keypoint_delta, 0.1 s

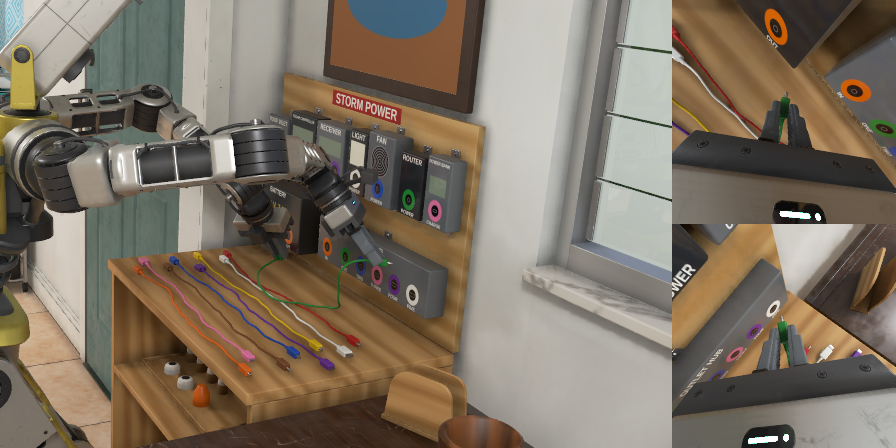R 110 499 1588, 63 77 -9, -15 0 -99, 12. L -79 588 1860, 35 79 50, 90 -14 -41, 12. Base. Camera 665, 2 27 96, 100 -7 0

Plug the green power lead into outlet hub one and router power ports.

R497473492496501514506501537 L506494484511499486535497481
